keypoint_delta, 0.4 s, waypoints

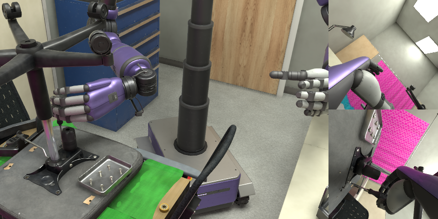R -366 699 1145, -97 19 17, -19 -10 -98, 26, tips 26 56 217, 37 107 219, 8 109 219, -22 105 212, -48 107 191. L 424 525 1064, -99 -10 -11, -13 24 96, 168, tips 26 18 216, 37 -182 218, 7 -183 219, -22 -184 213, -49 -181 180. Camera 1605, 1 52 86, 100 -2 0

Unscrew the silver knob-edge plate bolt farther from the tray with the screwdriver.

R500497500498501486503503513t502528491i499481494m500494497r501497499l500501500 L500500500
